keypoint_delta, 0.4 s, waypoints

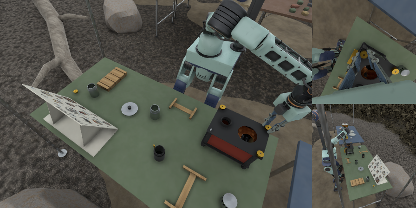R 513 678 385, 0 100 0, 21 0 -98, 25. Base. Camera 866, 0 80 60, 100 0 0

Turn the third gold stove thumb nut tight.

R501501499528500485468500518 B500500500
